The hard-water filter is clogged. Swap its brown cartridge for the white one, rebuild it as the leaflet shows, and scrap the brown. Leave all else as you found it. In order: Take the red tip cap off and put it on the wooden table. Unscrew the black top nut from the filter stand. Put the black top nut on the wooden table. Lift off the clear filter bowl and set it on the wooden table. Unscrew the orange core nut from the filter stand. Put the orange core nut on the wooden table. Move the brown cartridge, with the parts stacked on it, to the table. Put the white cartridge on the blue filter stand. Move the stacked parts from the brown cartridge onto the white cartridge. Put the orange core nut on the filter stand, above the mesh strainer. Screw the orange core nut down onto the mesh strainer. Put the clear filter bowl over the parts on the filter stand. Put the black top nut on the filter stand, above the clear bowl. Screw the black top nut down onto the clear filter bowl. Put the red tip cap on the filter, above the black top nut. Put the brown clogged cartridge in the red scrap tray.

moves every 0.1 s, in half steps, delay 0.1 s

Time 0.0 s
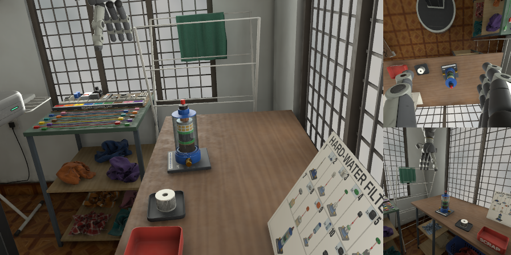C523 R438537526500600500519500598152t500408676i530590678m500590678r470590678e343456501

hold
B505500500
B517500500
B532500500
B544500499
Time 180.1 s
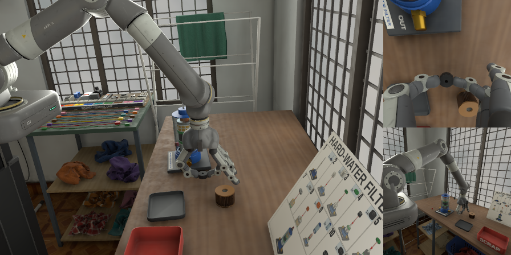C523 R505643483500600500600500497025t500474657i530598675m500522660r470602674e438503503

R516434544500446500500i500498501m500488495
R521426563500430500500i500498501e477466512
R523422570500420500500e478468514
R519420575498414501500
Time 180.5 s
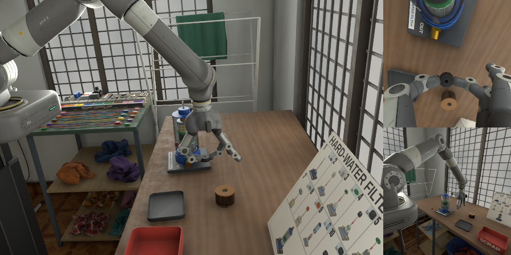C523 R509629494501600500591499542024t500474657i530596676m500521660r470602674e433495505

R510418572498412501500
R495420567501414502500
R480418562501414502500
R464420559500412500500
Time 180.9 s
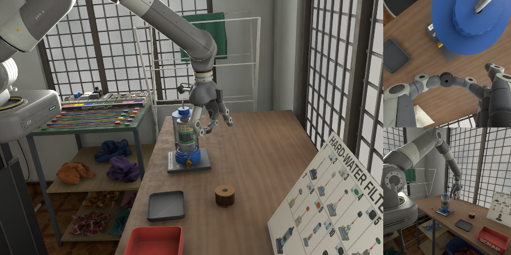C523 R510611509500600500544500590024t500474657i530595676m500521660r470602674e426485505

R449420554500412500500
R440424547501416502500
R441436542499424503500
R450452534499434503500
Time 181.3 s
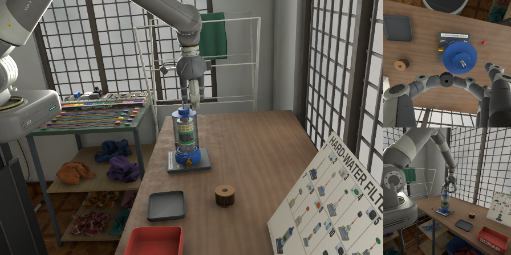C523 R498593521501600500479500598024t500474657i530595676m500521660r470602674e413473502

R464476525499452503500
R478496514501470502500
R492508505501486502500
R498510501
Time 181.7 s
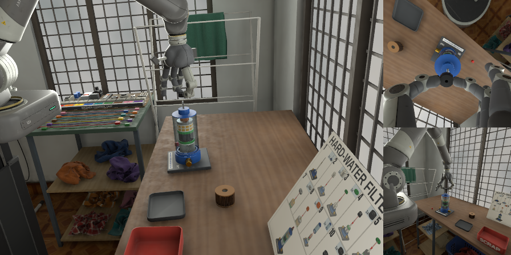C523 R491589526500600500448500585024t500474657i530595676m500521660r470602674e409470501

R500510500
R500508500
hold
hold
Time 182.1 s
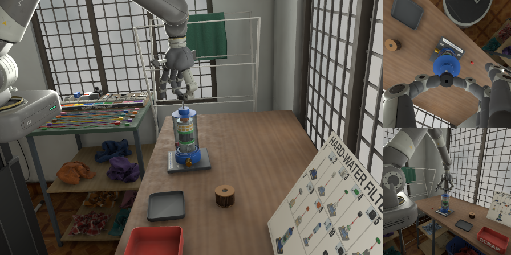C523 R492591526500600500448500585024t500474657i530595676m500521660r470602674e410471501

hold
R500502500500476500500
R500506500500454500500e503502498
R500508500500460500500
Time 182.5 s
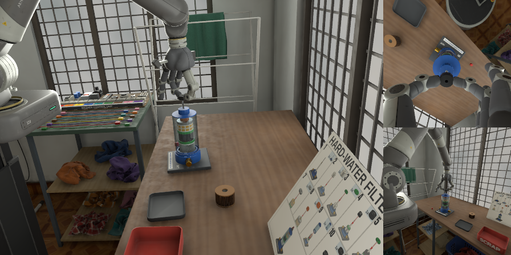C523 R492591526500600500434500575024t500474657i530595676m500521660r470602674e411471501

R499508503500474500500
R500510500
R501510497
R499506498
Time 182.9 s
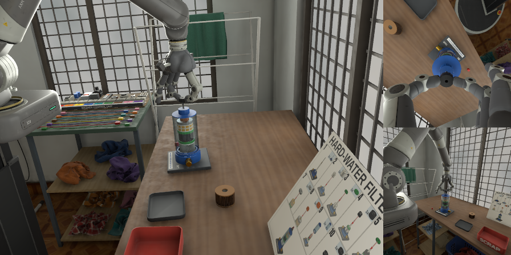C523 R492593526500600500425500566024t500474657i530595676m500521660r470602674e412472501

R500502500
hold
hold
R500514500
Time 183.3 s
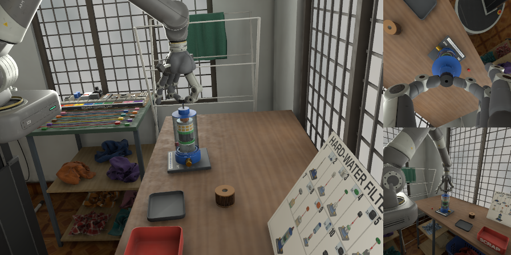C523 R492594526500600500425500567024t500474657i530595676m500521660r470602674e412472501

R500528500
R500526500
R500516500
hold
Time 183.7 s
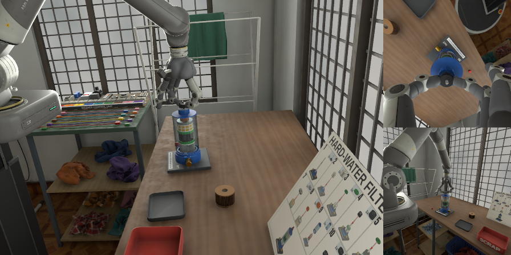C523 R491599526500600500426500567024t500474657i530595676m500521660r470602674e414474501

R502502499
R502502499500498500500
hold
hold
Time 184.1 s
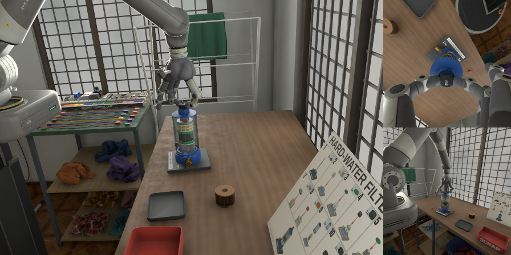C523 R491599526500600500425500566024t500474657i530595676m500521660r470602674e414474501

R502502499500546500500
R502502499500592500500
R502502499500604500500
R500500500500606500500
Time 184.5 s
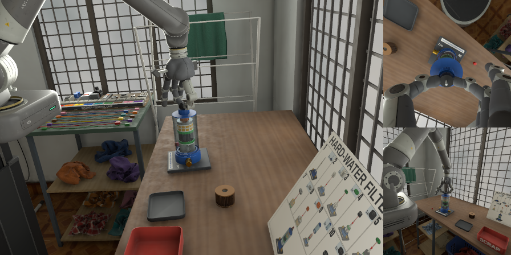C523 R492599526500600500470500595024t500474657i530595676m500521660r470602674e413473505

R500500500500606500500
R500502500500606500500
R500502500500606500500e492502536
R498500501500606500500
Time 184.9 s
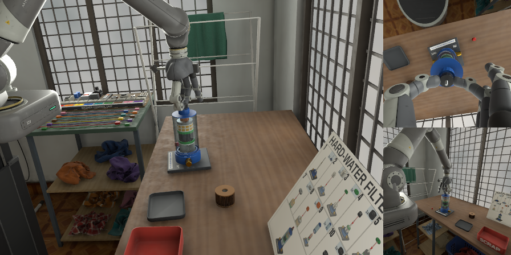C523 R492599526500600500550500586024t500474657i530595676m500521660r470602674e412473511

R498500501500608500500
R498502501500610500500
R498502501500608500500
R499502503500608500500
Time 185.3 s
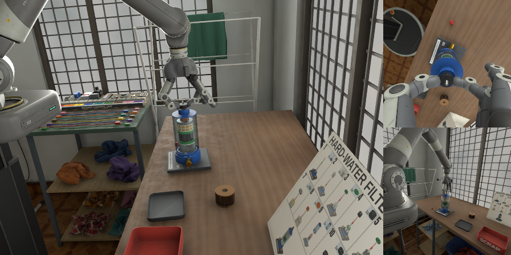C523 R492599526500600500598500520024t500474657i530595676m500521660r470602674e410474518

R499502503500610500500e491510541
R499500503500610500500
R499500503500610500500
R500502504500610500500
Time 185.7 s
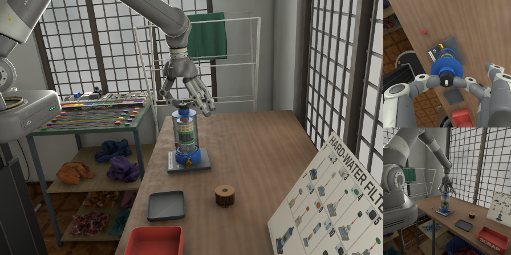C523 R492599525500600500579500438024t500474658i530595676m500521660r470602674e408476527

R500502504500612500500
R500500504500614500500e492520550
R500500504500616500500
R502502503500616500500
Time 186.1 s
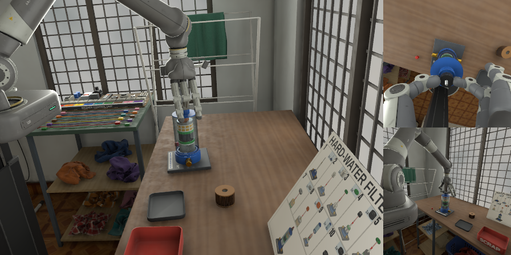C523 R491599526500600500502500400024t500474658i530595676m500522660r470602674e406480537

R502502503500614500500
R502500503500614500500
R502500503500614500500
R504502502500614500500e493546556
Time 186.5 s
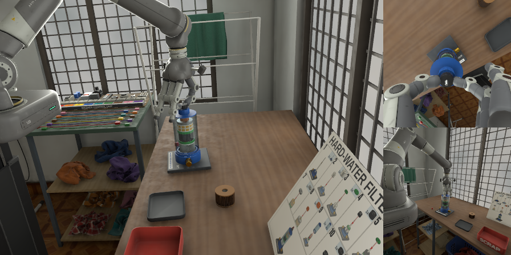C523 R491599526500600500423500436024t500474658i530595676m500522660r470602674e405487547

R504502502500606500500
R504500502500564500500
R503500501500522500500
hold
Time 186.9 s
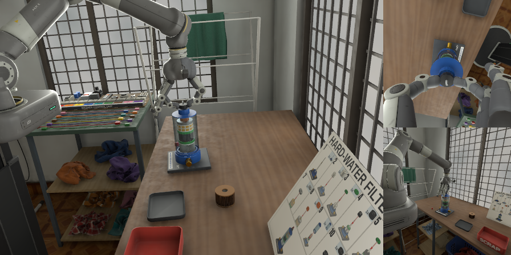C523 R491599526500600500401500483024t500474658i530595676m500522660r470602674e404493555

hold
Rt500505498m500490495r500505497
Rt500502500m500496499r500502499
Rt500499500m500501500r500500501
R503502501500490500500t500498500m500502500
